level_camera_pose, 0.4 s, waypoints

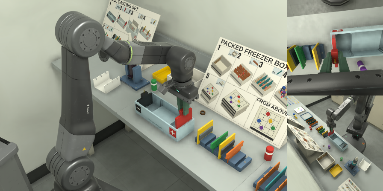R 101 771 916, 4 100 2, -64 1 77, 15. Camera 906, -4 60 80, 100 6 0
R525693479504600502436501577015

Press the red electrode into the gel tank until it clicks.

R526702480501600500436501577000
